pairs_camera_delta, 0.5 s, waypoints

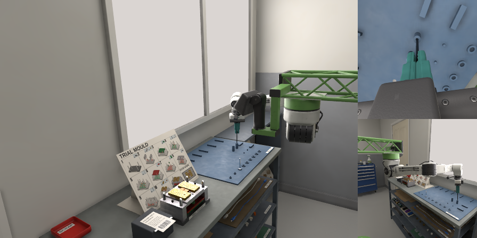R 384 80 1831, 7 92 38, 99 -3 -11, 4. Base. Camera 717, -6 -96 -26

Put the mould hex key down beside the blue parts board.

position x=+1 y=+1 z=+11 rotation rx=-5.7 ry=+0.1 rz=+0.7 grip=-4 | base forward=+0 left=+0 turn_left=+0.0
